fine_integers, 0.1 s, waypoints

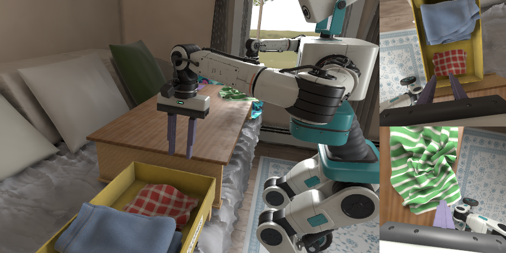R 353 -365 791, 0 0 -100, -100 -2 0, 0. L 430 449 831, 5 0 -100, 100 2 5, 40. Base. Camera 193 1060 1184, 30 -87 -39, -94 -33 2
35343,-36453,79083,22376,-22017,9,0,42986,44947,83112,21798,22140,603,4029,0,0,0

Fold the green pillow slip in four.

35196,-36549,77277,22449,-22074,114,0,42895,44914,83164,21799,22142,605,4029,-3,-6,-10
